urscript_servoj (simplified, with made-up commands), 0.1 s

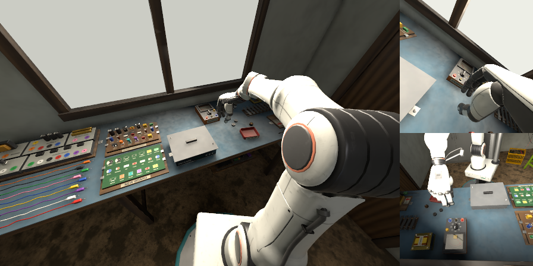R joints 2 6 104 15 45 -55, 648 67 109, 1 1 -100, 90 43 1, 31, tips 22 41 176, 33 93 178, 9 92 178, -14 57 94, -31 56 84. Torso joints 338. Base. Head 4 45. Camera 22 163 606, 70 5 -71, 8 -100 0
servoj([0.0262, 0.1037, 1.8236, 0.2655, 0.7768, -0.9549])
rq_move(197)
set_thumb([0.022, 0.041, 0.176])
set_index([0.033, 0.093, 0.178])
set_middle([0.009, 0.092, 0.178])
set_ring([-0.014, 0.057, 0.094])
set_little([-0.031, 0.056, 0.084])
set_torso([0.338])
set_base([0.000, 0.000, 0.0000])
set_head([0.0755, 0.7941])

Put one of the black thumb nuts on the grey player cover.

servoj([0.0941, 0.1995, 1.7066, 0.2769, 0.8270, -1.0399])
set_thumb([0.022, 0.040, 0.176])
set_middle([0.009, 0.093, 0.178])
set_little([-0.030, 0.056, 0.085])
set_head([0.0768, 0.7939])
